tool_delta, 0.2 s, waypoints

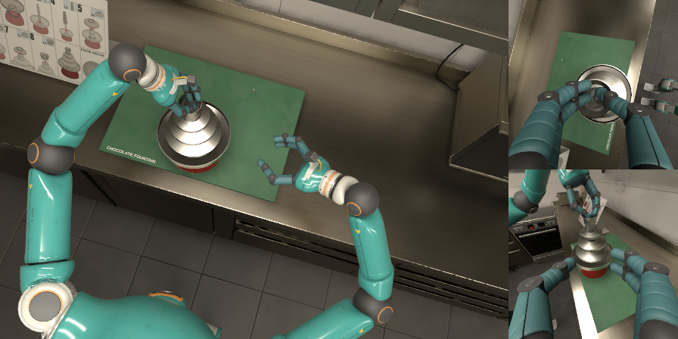R 112 915 358, -76 35 55, 59 0 81, 50, tips 0 -34 145, 12 33 147, -12 33 146. L -79 925 490, 47 87 12, -8 18 -98, 4, tips 0 11 145, 12 -10 146, -12 -10 146. Base. Camera 2090, 7 94 33, 100 -8 0

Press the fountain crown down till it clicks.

R500500500t500500500i500501500m500500500 L496502508499500500499t500500501i500500500m500499501
